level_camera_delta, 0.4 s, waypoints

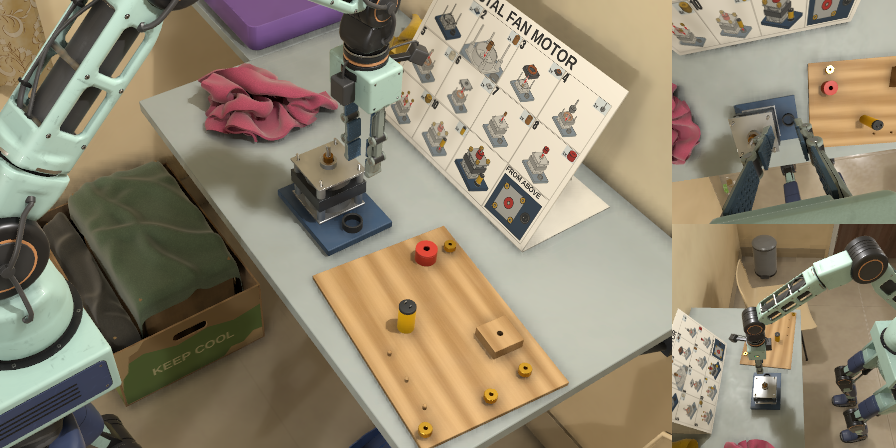R 42 937 1028, 0 100 0, 61 0 -80, 37. Base. Camera 1092, 0 73 69, 100 0 0

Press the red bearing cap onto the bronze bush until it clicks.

R569544445500500500508 B500500500
